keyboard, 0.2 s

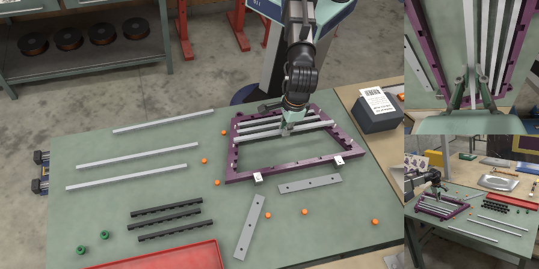R 262 891 636, -1 100 0, -21 0 98, 11. Base. Camera 965, -1 82 57, 100 1 0

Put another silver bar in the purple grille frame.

> d2 f1 x11
